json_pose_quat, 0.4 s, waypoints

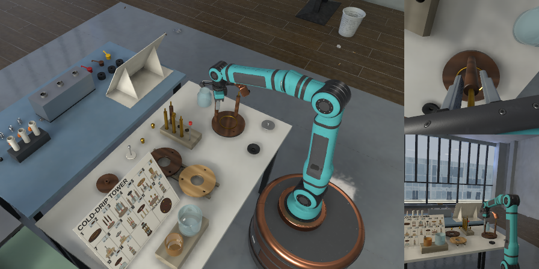R 680 -46 145, 0 0 -100, 65 -76 0, 31. Base. Camera 39 1045 1340, 37 -55 -75, -82 -58 2
{"arm": {"position": [0.680, -0.046, 0.145], "rotation": [0.002, -0.937, -0.349, 0.000], "gripper": 0.031}, "base": [0.000, 0.000, 0.000]}

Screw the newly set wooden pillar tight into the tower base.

{"arm": {"position": [0.679, -0.046, 0.145], "rotation": [-0.002, -0.689, -0.725, 0.000]}}
